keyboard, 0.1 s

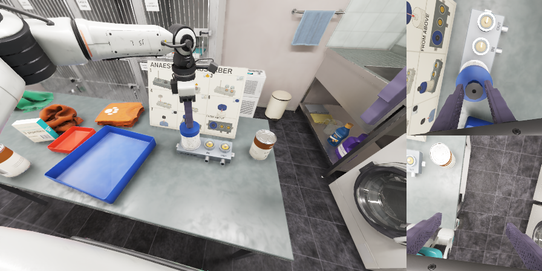R 371 148 182, 0 100 0, 98 0 -21, 128. L -54 333 412, 0 100 1, 15 0 -99, 42. Base. Camera 504, 0 71 70, 100 0 0

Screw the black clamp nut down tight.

L> x19
